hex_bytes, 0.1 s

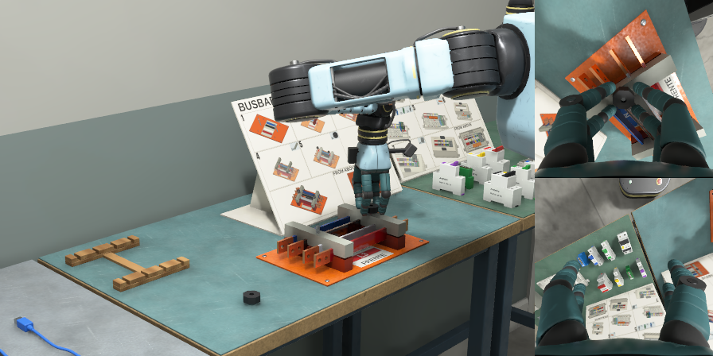R 549 372 1925, 0 100 0, -94 0 -34, 112, tips 19 -66 131, 19 66 131, -19 66 131, -19 -66 131. L 209 583 1687, 0 100 0, 14 0 -99, 22, tips 19 19 131, 19 -19 131, -19 -19 131, -19 19 131. Base. Camera 1511, 0 30 95, 100 0 0

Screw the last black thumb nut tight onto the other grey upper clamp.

8008008008008008000008008008008008008008008008008008008007E283A785801800790CE2800800800800800800800800800800800800800800800
